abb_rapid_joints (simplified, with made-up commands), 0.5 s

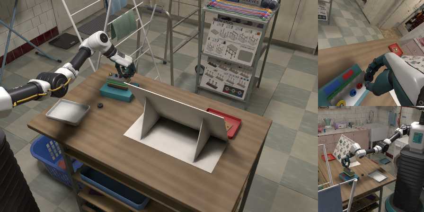R joints 62 17 37 -26 -84 69, 617 -505 127, 0 0 -100, 12 -99 0, 20, tips 13 27 124, 24 63 125, 7 63 125, -10 40 62, -21 39 56. Torso joints 360. Base. Camera -612 -786 993, 76 7 -65, 9 -100 -1
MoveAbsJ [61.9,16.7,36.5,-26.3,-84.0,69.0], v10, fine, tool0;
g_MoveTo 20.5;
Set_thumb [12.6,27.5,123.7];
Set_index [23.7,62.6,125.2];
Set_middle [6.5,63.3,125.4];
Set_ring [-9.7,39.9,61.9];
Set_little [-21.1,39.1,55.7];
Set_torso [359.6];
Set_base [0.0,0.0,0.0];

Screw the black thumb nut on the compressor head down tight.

MoveAbsJ [52.7,20.8,55.2,-12.6,-81.1,44.5], v150, fine, tool0;
g_MoveTo 29.6;
Set_thumb [13.0,24.5,123.8];
Set_index [23.7,69.7,125.2];
Set_middle [6.5,69.6,125.4];
Set_ring [-9.7,40.0,63.5];
Set_little [-20.8,39.9,56.2];
Set_base [0.1,0.0,0.0];
